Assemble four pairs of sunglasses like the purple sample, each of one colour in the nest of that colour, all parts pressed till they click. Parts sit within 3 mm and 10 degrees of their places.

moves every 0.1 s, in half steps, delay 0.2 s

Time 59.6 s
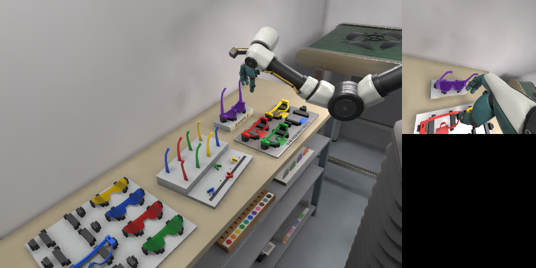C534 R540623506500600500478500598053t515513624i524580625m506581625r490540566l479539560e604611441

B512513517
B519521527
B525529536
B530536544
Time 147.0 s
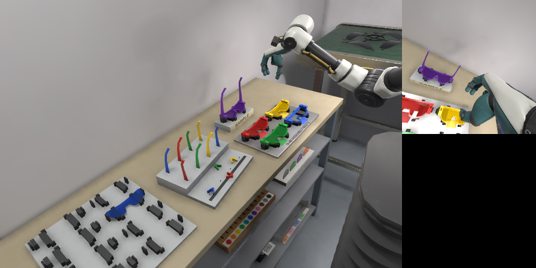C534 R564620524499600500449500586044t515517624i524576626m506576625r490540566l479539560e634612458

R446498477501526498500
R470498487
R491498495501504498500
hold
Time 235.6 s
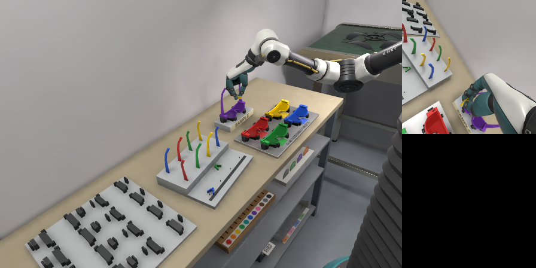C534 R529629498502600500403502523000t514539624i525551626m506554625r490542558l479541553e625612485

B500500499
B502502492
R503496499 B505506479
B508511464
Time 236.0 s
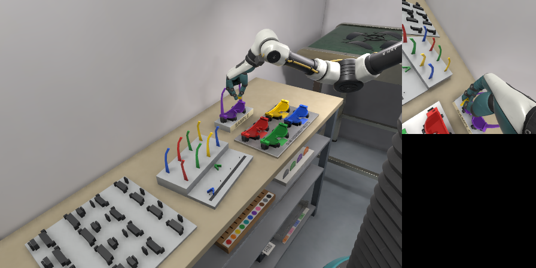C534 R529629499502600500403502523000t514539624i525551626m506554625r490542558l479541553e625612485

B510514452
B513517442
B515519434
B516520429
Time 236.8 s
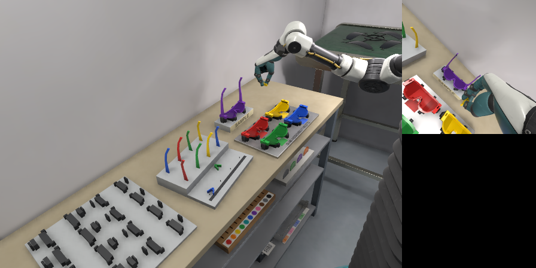C534 R562629524501600499416502554000t514539624i525551626m506554625r490542558l479541553e647612480

B508511462
B505506477
hold
hold
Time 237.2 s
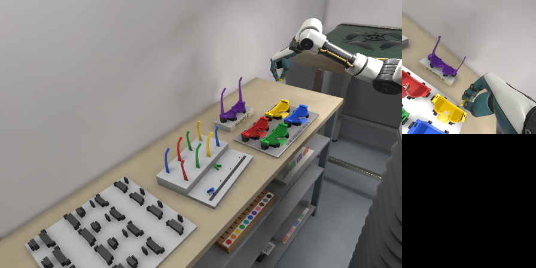C534 R578629531501600499424502565000t514539624i525551626m506554625r490542558l479541553e657611476

hold
hold
hold
R505518491503516502500
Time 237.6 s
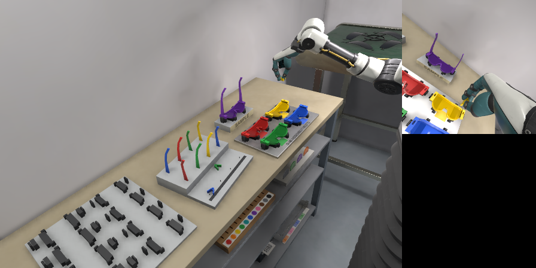C534 R579629532501600499425502566000t514539624i525551626m506554625r490542558l479541553e658611475

R511546490505528503500
R509576493503520502500
R504596498502508501500
R501602498502502501500
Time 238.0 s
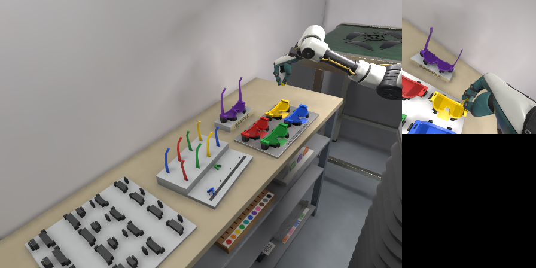C534 R580636531499600501433499574000t514539624i525551626m506554625r490542558l479541553e659615472

R501596498
R502574497
R502548497
R499522497
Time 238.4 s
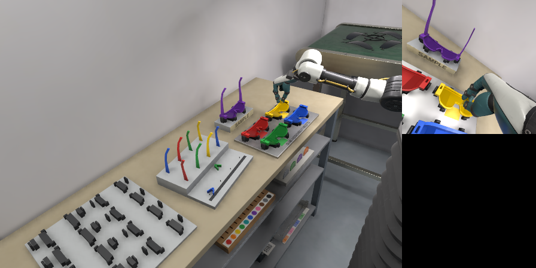C534 R580657531499600501434499575000t514539624i525551626m506554625r490542558l479541553e660622464

hold
hold
hold
hold
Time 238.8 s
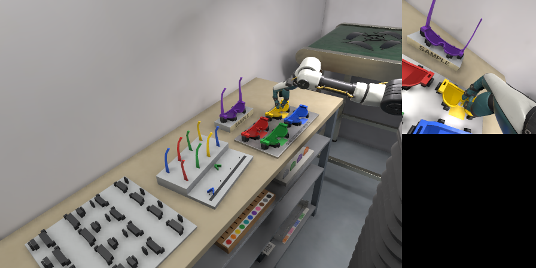C534 R580662531499600501434498575000t514539624i525551626m506554625r490542558l479541553e659624462

R502496497
hold
R501496498
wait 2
R499504497
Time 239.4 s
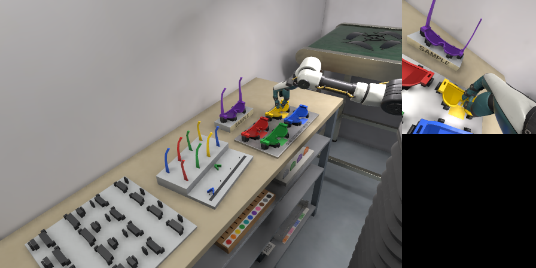C534 R580662531499600502434498575000t514539624i525551626m506554625r490542558l479541553e659624462

R499512497
R499514497500502500500
R501510498
R499504497
R499500497
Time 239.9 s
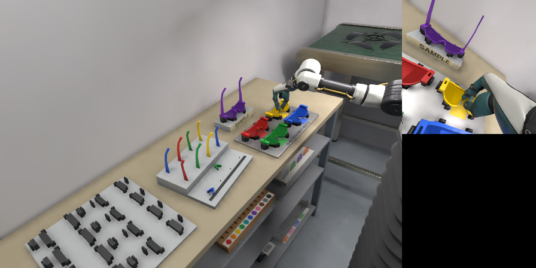C534 R580665531499600502435498576000t514539624i525551626m506554625r490542558l479541553e658624461

hold
hold
Rt501504499i499497499m500498499
Rt500501500i500499500m500499500
Rt500498500i500502500m500502500
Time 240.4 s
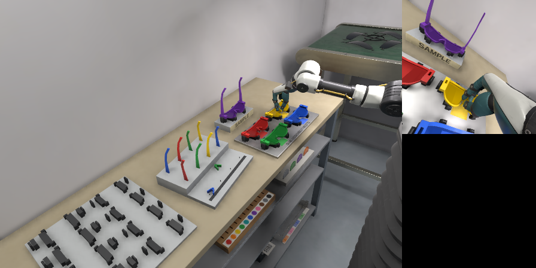C534 R580666531499600502435498576000t514539624i525551626m506554625r490542558l479541553e658625461

Rt500496500i501506501m500504500
Rt501491499i500513500m500509499r500500502l500500502
Rt501490500i500514500m500509500r500499505l500500503
Rt501491500i498507499m500505500r500500504l500500503
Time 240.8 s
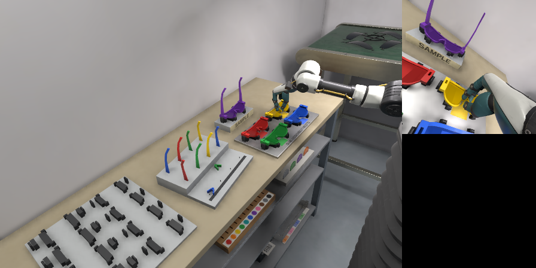C534 R580666531499600502435498576003t514537624i525553626m507556625r490542558l479541553e658625461

Rt501497500i499501499m500501500r500500503l501498503
R501494498t500502500m500499500r500500502l501498503
R501488498t500504500l500498503
R501480498i500499500r500500502l500500502
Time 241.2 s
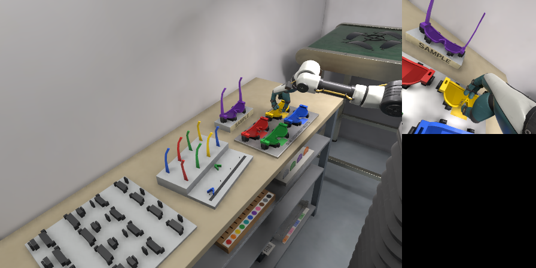C534 R580666531499600501435498576022t515527624i524564626m507564625r490542562l479541556e658625461

R500474496r500500502
R500476496l500500501
Rr500499501
hold
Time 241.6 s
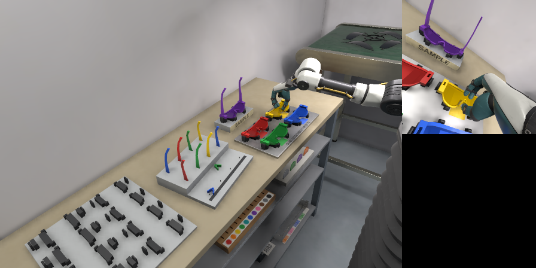C534 R580663531499600502435498576017t515531624i524563625m507563625r490541565l479539559e659624462

hold
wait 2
R488496512498486499500
R478496522498476499500
R481502517498482499500
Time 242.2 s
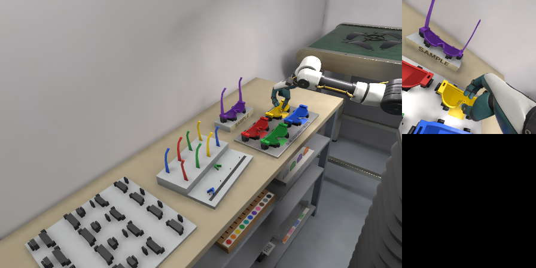C534 R580661531499600501435498576017t515531624i524563625m507563625r490540566l478539560e659624462

R492512505498490499500
R501516498
R505516496
R508526495
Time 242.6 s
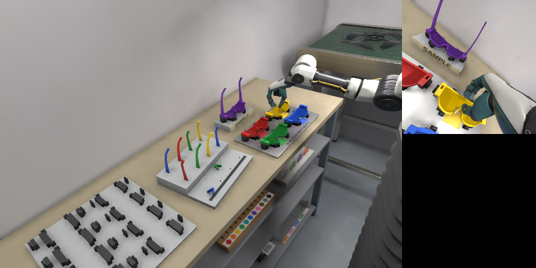C534 R576663535500600500426500567017t515531624i524563625m507563625r490540566l478539560e654621465

R508532498
hold
R505532499
Rt499497502
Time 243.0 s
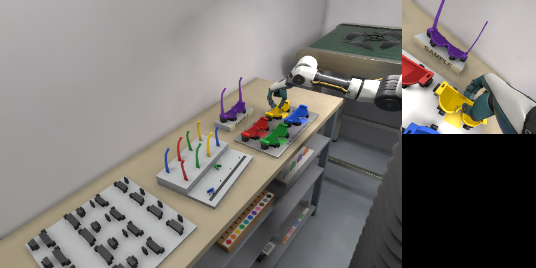C534 R577664534499600500425499566015t515533623i524563625m507563625r490540566l478539560e654621465

Rt499496502
hold
hold
R502520497t498496502
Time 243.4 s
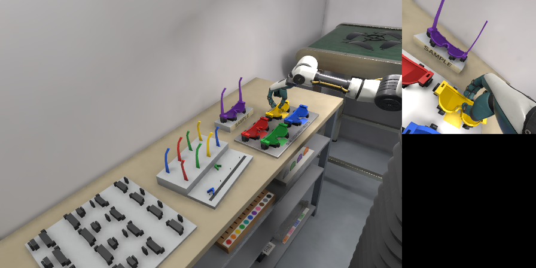C534 R577663535499600500425499566015t516533624i524563625m507563625r490540566l478539560e654621465

R499508497t498495502
R498496499
R502488501t498495501
R509484508
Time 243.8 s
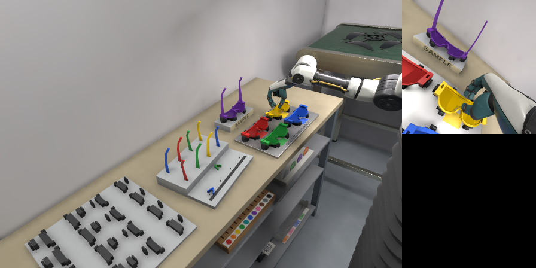C534 R577663535500600499425500566017t516531625i524563625m507563625r490540566l478539560e653621465

R515482514t499500500
R514488508t501503499
hold
R499496497
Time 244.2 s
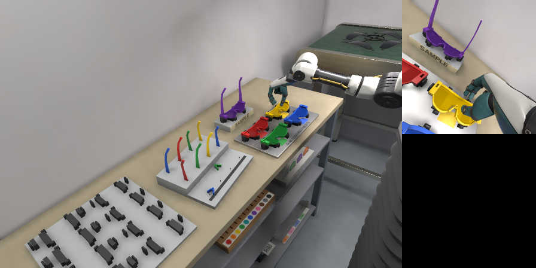C534 R579661538500600500425500567020t514528626i524563625m507563625r490540566l478539560e655620467

hold
hold
hold
R502486497
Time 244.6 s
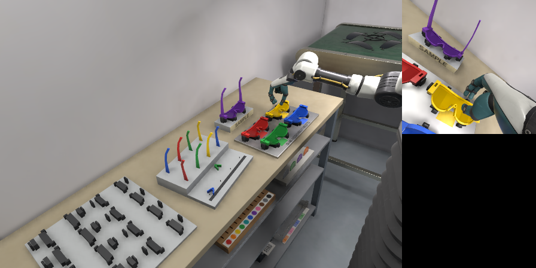C534 R579661538500600500425500567017t515531625i524563625m507563625r490540566l478539560e656619467

R502478497
R501482498
hold
hold
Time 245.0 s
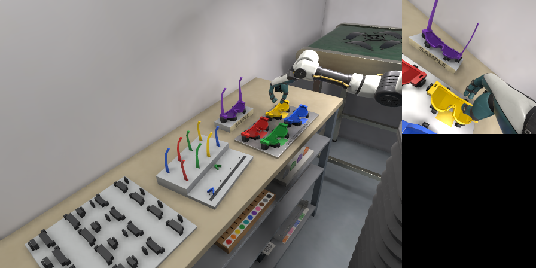C534 R579659538500600500425500567017t515531625i524563625m507563625r490540566l478539560e656619468

hold
Rt500499500i500502501m500499500
Rt500490502i499513503m499492494
Rt500475502i498528502m498482476
Rt500464499i495535498m499482461
Rt500467496i492529495m500489462
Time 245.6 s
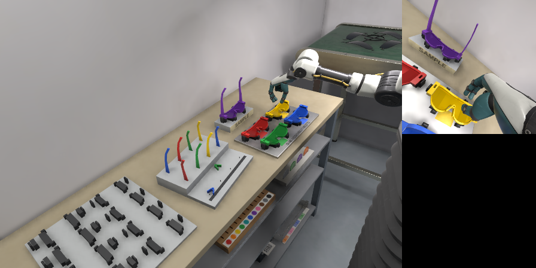C534 R579659538500600500425500567020t515529625i524567627m506561624r490540566l478539560e656619468

Rm501499475
Ri496507498m501500488
hold
Rm500500498
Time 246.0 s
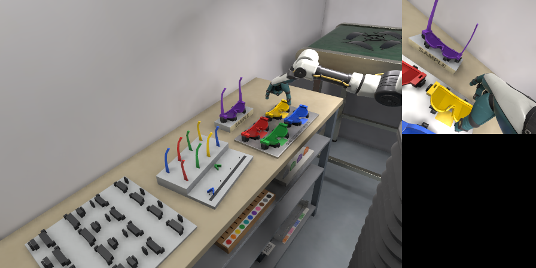C534 R579658538500600500425500567067t515491624i516604624m506543580r490540566l478539560e656619468

Rt500506502i500494502
R500476496t500518502i500482502
R499448495
R491420488500508500500i500488500
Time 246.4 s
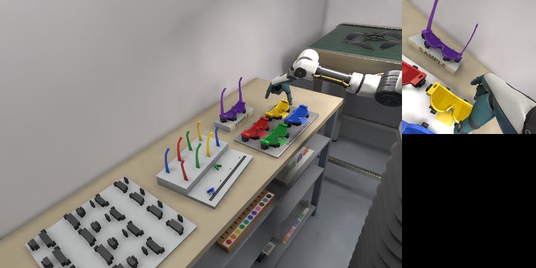C534 R579659538500600500425500567070t515489623i515605624m506543575r490540566l478539560e656619468

R479404473500516500500t500509499i500490499
R460410453500526500500t500511500i500489500
R441428435500538500500t500512500i500488500
R429456420501548498500t500511500i500488500
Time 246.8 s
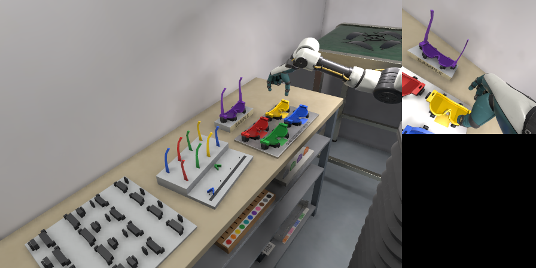C534 R577644535500600500429500571043t515507625i515586625m506543575r490540566l478539560e655617470

R419480413501554498500t500509500i500488500
R419492410499556497500t500509500i500488500
R418496407498556499500t501510500i500495500
R422498412500552500500t500509500i500494500
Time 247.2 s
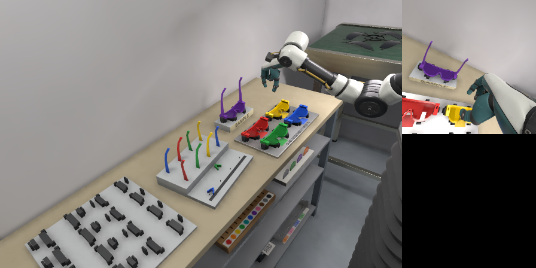C534 R562634520499600500457499590022t515521625i515570625m506543575r490540566l478539560e631621455

R426498417501550498500t500503499i500495499m500500499
R441496430501542498500t500501500i500497500
R458496449503530499500t500503499i500497499
R478498471500516500500t500501500i500501500
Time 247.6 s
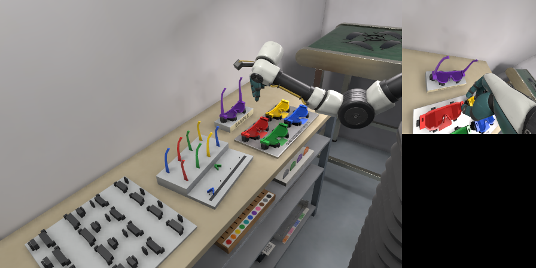C534 R545634501500600500496500600007t515530624i516562626m506543574r490540566l478539560e609615436

Rt500502499i500497499
Rt500501500i500501500m500500501
Rt500502500i500498500m501500500
R500496496t501505499i501495499m500500497r500500497l501500498
